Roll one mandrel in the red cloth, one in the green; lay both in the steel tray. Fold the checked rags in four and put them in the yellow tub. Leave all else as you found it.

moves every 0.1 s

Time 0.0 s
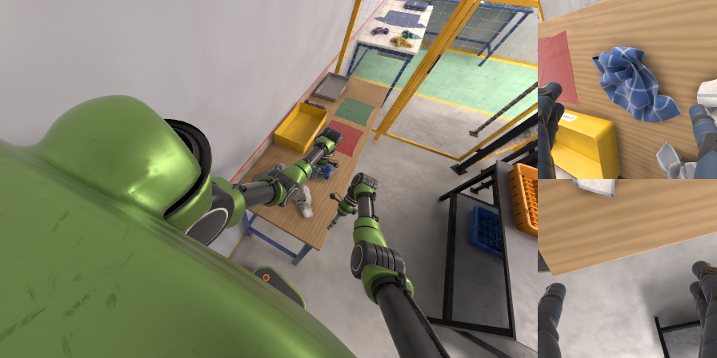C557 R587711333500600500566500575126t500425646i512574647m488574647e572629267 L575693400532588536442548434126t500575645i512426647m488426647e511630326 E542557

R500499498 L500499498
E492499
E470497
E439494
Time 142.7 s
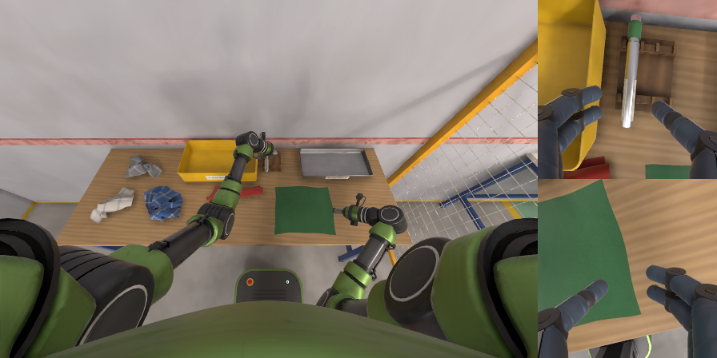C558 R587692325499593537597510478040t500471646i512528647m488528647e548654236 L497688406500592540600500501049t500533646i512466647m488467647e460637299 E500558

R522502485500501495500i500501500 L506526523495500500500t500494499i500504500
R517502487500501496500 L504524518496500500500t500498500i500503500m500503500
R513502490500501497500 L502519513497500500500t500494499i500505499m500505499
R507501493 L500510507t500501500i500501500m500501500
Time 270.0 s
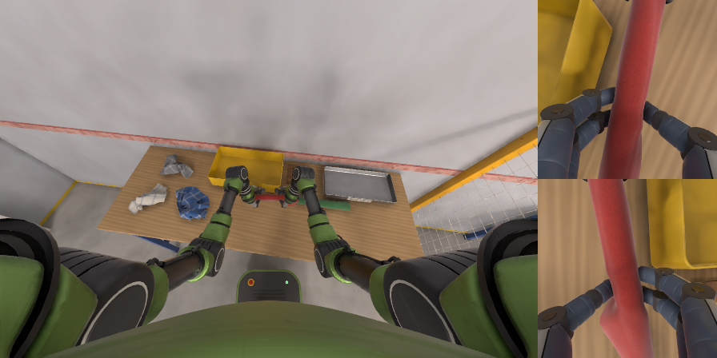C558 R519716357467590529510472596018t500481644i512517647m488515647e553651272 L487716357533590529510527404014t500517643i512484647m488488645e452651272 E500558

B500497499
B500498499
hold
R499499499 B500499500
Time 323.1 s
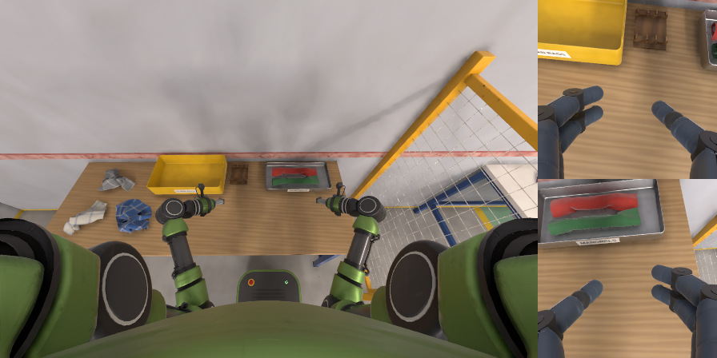C558 R570684341499582558600500502050t500466645i512533646m488533647e552654236 L438685340499581558600500501050t500534646i512467647m488467647e456653233 E500558

B480507501
B492504500
B499505500
B501510500
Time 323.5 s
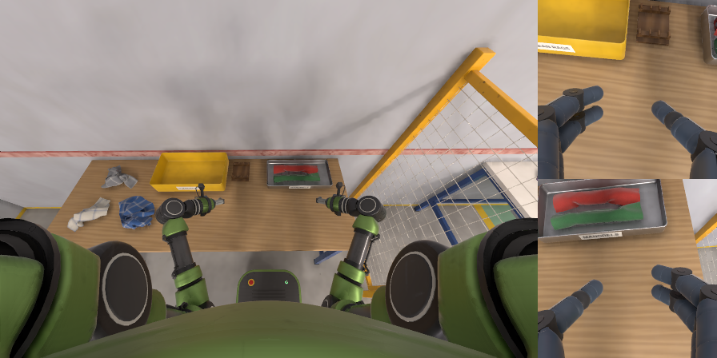C558 R569685341499582558600500502050t500466645i512533646m488533647e550654233 L437685339499582558600500501050t500534646i512467647m488467647e454653229 E500558

B501517500
B500525500
B499532500
B498537500
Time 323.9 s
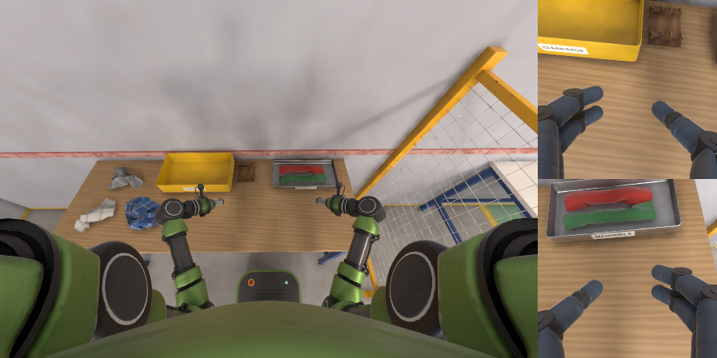C558 R569685340499582557600500502050t500466645i512533646m488533647e552654232 L437685338499582558600500501050t500534646i512467647m488467647e456653228 E500558

B499542500
B499547500
B499552500
B499556500
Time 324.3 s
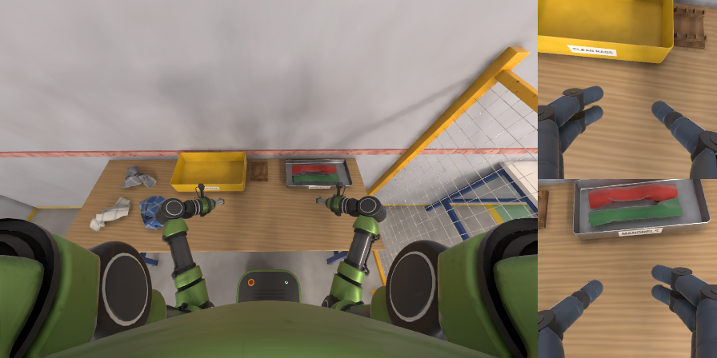C558 R569685340499582557600500502050t500466645i512533646m488533647e553654232 L437685339499582558600501501050t500534646i512467647m488467647e457653228 E500558

B500560499
B499563499
B499565500
B499567500
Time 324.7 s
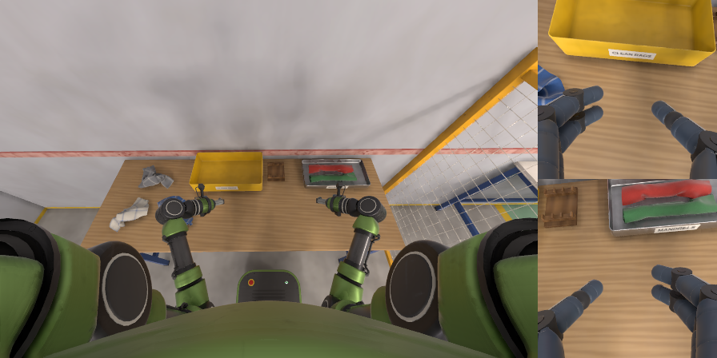C558 R570685341499582557600500502050t500466645i512533646m488533647e554654232 L438685339499582558600500501050t500534646i512467647m488467647e459653229 E500558

R500499499 B499568500
B498567500
B499566500
B499566500
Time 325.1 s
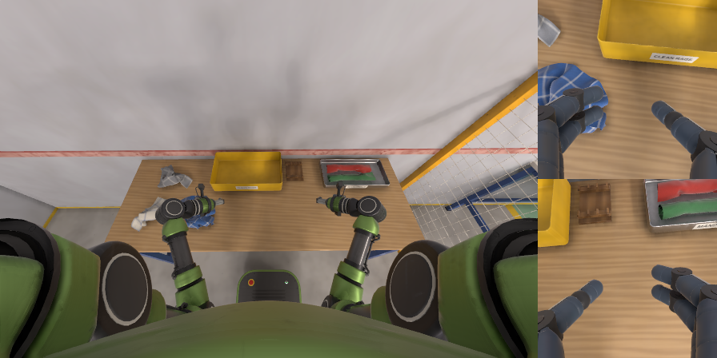C558 R570685341499582557600500502050t500466645i512533646m488533647e555654233 L438685339499582558600500501050t500534646i512467647m488467647e459653229 E500558

B499564500
B499561500
B499558500
B499555500
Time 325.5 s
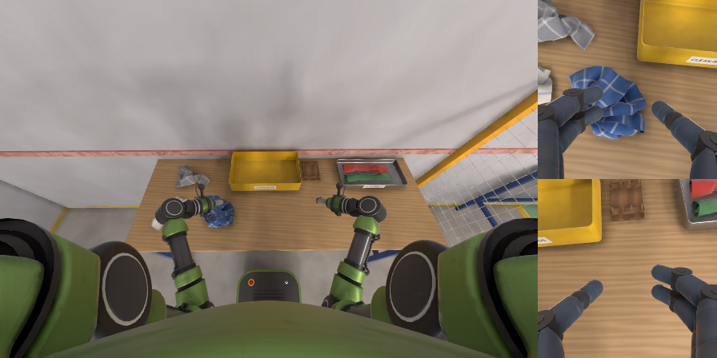C558 R570685341499582557600500502050t500466645i512533646m488533647e554654232 L438685339499582558600500501050t500534646i512467647m488467647e459653229 E500558

B499550500
B499545499
B499539499
B500533500
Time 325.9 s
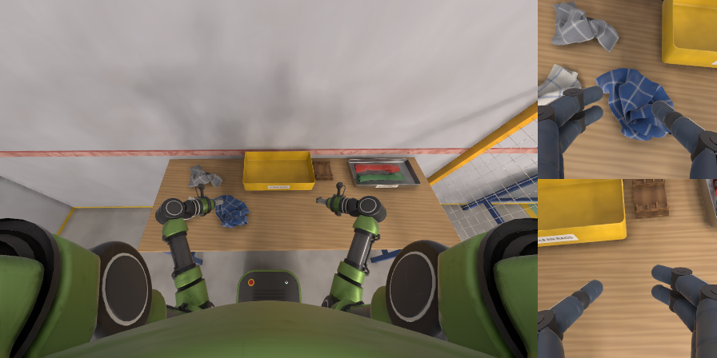C558 R570685341499582557600500502050t500466645i512533646m488533647e554654232 L438685339499582558600500501050t500534646i512467647m488467647e458653229 E500558

B500527500
B500521500
B500515500
B500508500
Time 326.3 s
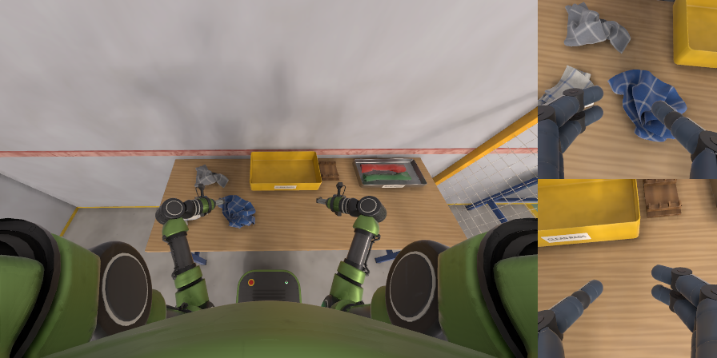C558 R570685341499582557600500502050t500466645i512533646m488533647e552654232 L438685339499582558600500501050t500534646i512467647m488467647e456653228 E500558

hold
hold
hold
hold
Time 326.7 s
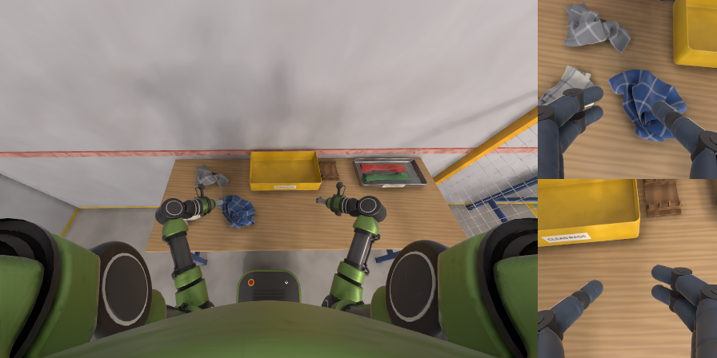C558 R570685341499582557600500502050t500466645i512533646m488533647e550654232 L437685339499582558600500501050t500534646i512467647m488467647e454653229 E500558

hold
hold
hold
hold
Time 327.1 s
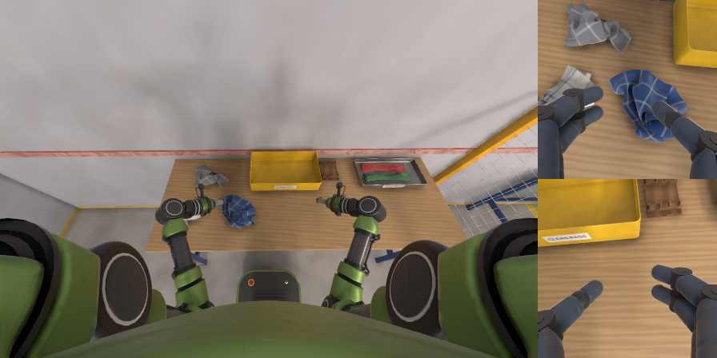C558 R570685341499582557600500502050t500466645i512533646m488533647e551654232 L438685339499582558600500501050t500534646i512467647m488467647e455653228 E500558

hold
R493501499499502501500t500501500m500499500 L501502501499499500500
R484503500497503501500 L500505503497497499500t500499500i500501500
R471506501495506502500t500504500i500497500m500497500 L499510506495495499500
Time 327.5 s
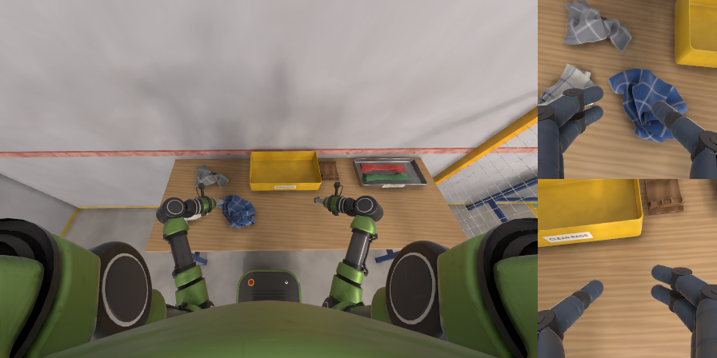C558 R566686341500583556600501499049t500466645i512533646m488532647e551654232 L437686340498583556600500503050t500534646i512467647m488467647e454653229 E500558

R461508502493508503500t500501500i500500501m500499500 L498514508494494498500m500501500
R453511502492510504500t500504500i500497500m500497500 L498517510493493498500t500499500
R449513503491511505500t500501500i500499500m500499500 L498519511492492497500
R447515503491511505500t500500501m500500501 L498519512491491497500t500499500i500501500m500501500
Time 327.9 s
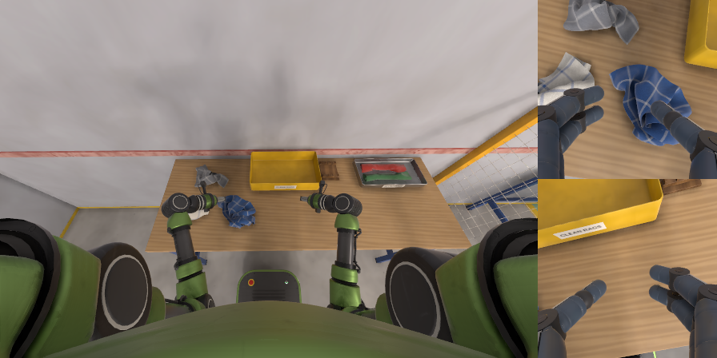C558 R551690342502588547599504487044t500469645i512531647m488530647e555653229 L437692343496588548599498512048t500533646i512468647m488468647e452654233 E500558

R446516504491511505500t500499500i500499500m500501500 L498520513490491497500
R446517504491511505500m500500499 L499520513490491498500t500495499i500503499m500503499
R446518504490511506500t500502499m500499499 L498520513491491498500t500499500i500501500m500501500
R446518505490512506500t500501500i500499500m500499500 L498520512491491497500t500496499i500503500m500503500
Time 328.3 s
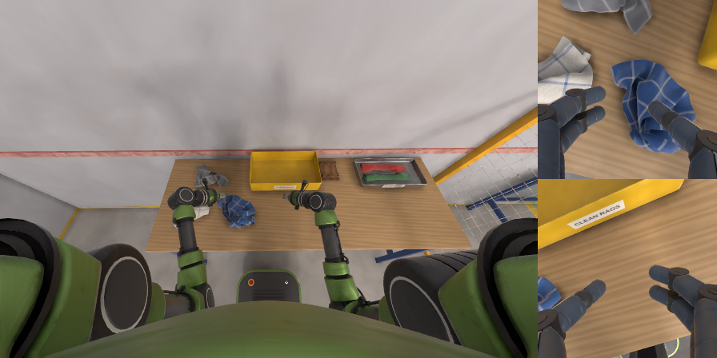C558 R532696343503594535596507473044t500469645i512530647m488530646e559654233 L436700348494593537597497523044t500531645i512470646m488470646e449655240 E500558

R447519504490512506500m500501500 L498520512491491497500t500499500i500500501m500500501
R447519505491511505500t500504499i500497499m500498500 L498520512491491497500t500500501i500501500m500501500
R448520505491511505500t500502500i500498500m500498500 L498520512491491497500t500500501
R449520505491511505500t500504499i500497500m500497500 L498520513491491497500i500501500
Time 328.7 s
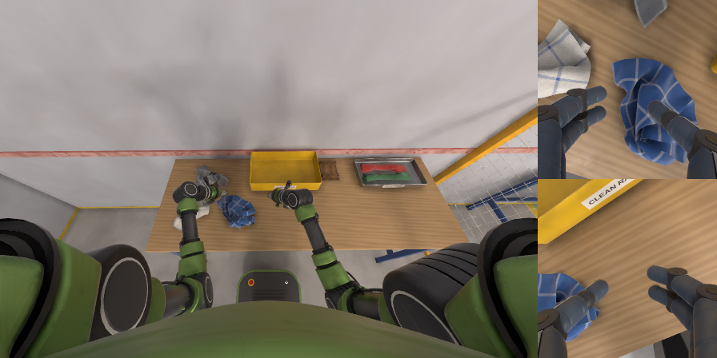C558 R514704345502597524591508458040t500472645i512528646m488529646e559655242 L435707352494597525594497534042t500530646i512471646m488471647e447655248 E500558

R449521505490512505500t500500501 L499520512491491497500t500499499m500501500
R449522505491511504500t500503500i500498500m500498500 L499520512491491498500i500501500
R450523506491511502500t500500501 L498520512491491498500t500499500
R451525506491510501500t500503499i500498500m500498500 L498520513491491498500i500501500m500501500
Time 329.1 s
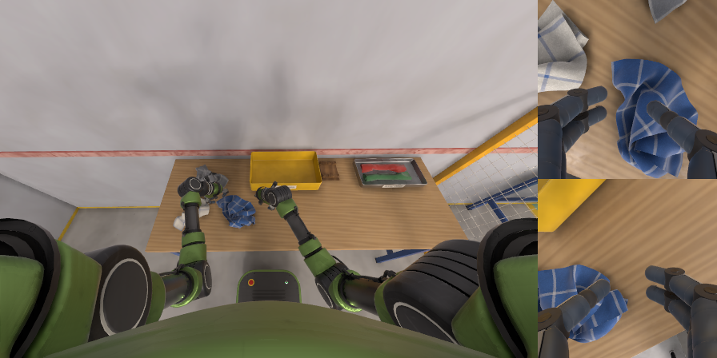C558 R496712347501599512584505446036t500473646i512526646m488526646e554655253 L435715356495599513590498544041t500529645i512471647m488471647e444654256 E500558

R452525507491510501500t500501500i500501500m500501500 L498520512491491497500
R455525506492510501500t500501500i500499500m500499500 L499519512491491497500i500501500m500501500
R459523506493509501500i500500501m500501500 L499517510492492498500i500501500m500501500
R467519505495507501500t500503500i500497500m500497500 L499513508494494499500
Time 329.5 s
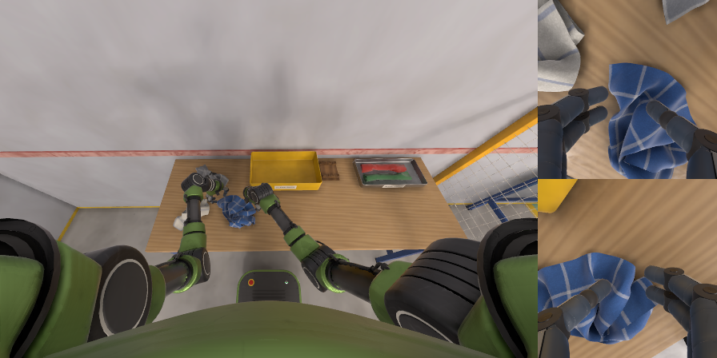C558 R481721349502600502577500436034t500474645i512526647m488526646e544652265 L434722360498600502584501553039t500529646i512472647m488472647e442653265 E500558

R476514503496505501500t500499500i500499500m500499500 L499509506496495499500
R487508501t500499500 L500505503
hold
hold
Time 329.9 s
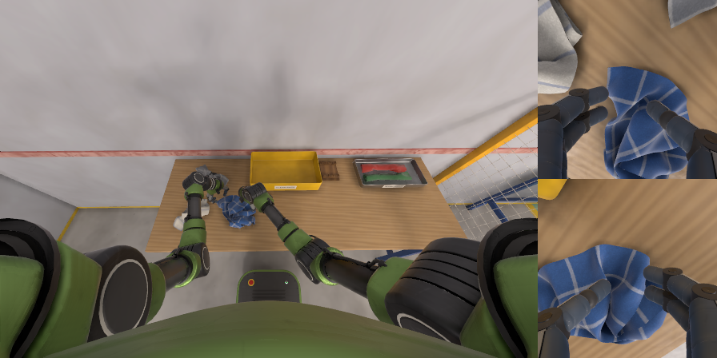C558 R476724350501600499575498434034t500474645i512525647m488525646e539650270 L434724361498600499583502556039t500529646i512472647m488472647e442652269 E500558

R501499499500500500500 L501499498500500500500
hold
L501499499
R500501499 L501501500
